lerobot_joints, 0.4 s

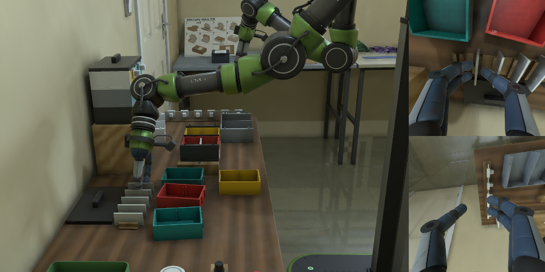R joints 26 -5 130 -30 -93 -120, 412 -425 216, 25 0 -97, 1 100 1, 36, tips 0 -27 145, 12 26 147, -12 26 147. L joints -4 33 48 -37 -80 -77, 676 234 36, 12 -7 -99, 1 100 -7, 14, tips 0 16 145, 12 -15 146, -12 -16 146. Torso joints 667. Base. Camera 438 1246 542, 6 -93 -35, -100 -6 -3
{"right_j1.pos": 25.9, "right_j2.pos": -5.5, "right_j3.pos": 129.8, "right_j4.pos": -29.7, "right_j5.pos": -93.1, "right_j6.pos": -119.9, "right_grip.pos": 29, "right_thumb_x.pos": 0.0, "right_thumb_y.pos": -26.9, "right_thumb_z.pos": 145.3, "right_index_x.pos": 11.5, "right_index_y.pos": 26.4, "right_index_z.pos": 146.7, "right_middle_x.pos": -11.5, "right_middle_y.pos": 26.3, "right_middle_z.pos": 146.8, "left_j1.pos": -4.3, "left_j2.pos": 33.1, "left_j3.pos": 47.7, "left_j4.pos": -37.3, "left_j5.pos": -79.7, "left_j6.pos": -76.9, "left_grip.pos": 11, "left_thumb_x.pos": 0.0, "left_thumb_y.pos": 15.9, "left_thumb_z.pos": 145.1, "left_index_x.pos": 11.5, "left_index_y.pos": -15.0, "left_index_z.pos": 146.1, "left_middle_x.pos": -11.5, "left_middle_y.pos": -15.5, "left_middle_z.pos": 146.2, "t1.pos": 666.8, "forward.pos": 0.0, "left.pos": 0.0, "turn_left.pos": 0.0}

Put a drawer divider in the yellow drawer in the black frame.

{"right_j1.pos": 25.9, "right_j2.pos": -5.5, "right_j3.pos": 129.8, "right_j4.pos": -29.7, "right_j5.pos": -93.1, "right_j6.pos": -119.9, "right_grip.pos": 28, "right_thumb_x.pos": 0.0, "right_thumb_y.pos": -27.0, "right_thumb_z.pos": 145.2, "right_index_x.pos": 11.5, "right_index_y.pos": 26.3, "right_index_z.pos": 146.8, "right_middle_x.pos": -11.5, "right_middle_y.pos": 26.2, "right_middle_z.pos": 146.9, "left_j1.pos": -4.3, "left_j2.pos": 33.2, "left_j3.pos": 47.4, "left_j4.pos": -37.3, "left_j5.pos": -79.4, "left_j6.pos": -76.7, "left_grip.pos": 5, "left_thumb_x.pos": 0.0, "left_thumb_y.pos": 11.9, "left_thumb_z.pos": 145.1, "left_index_x.pos": 11.5, "left_index_y.pos": -11.0, "left_index_z.pos": 146.1, "left_middle_x.pos": -11.5, "left_middle_y.pos": -11.5, "left_middle_z.pos": 146.2, "t1.pos": 666.8, "forward.pos": 0.0, "left.pos": -0.2, "turn_left.pos": 0.0}
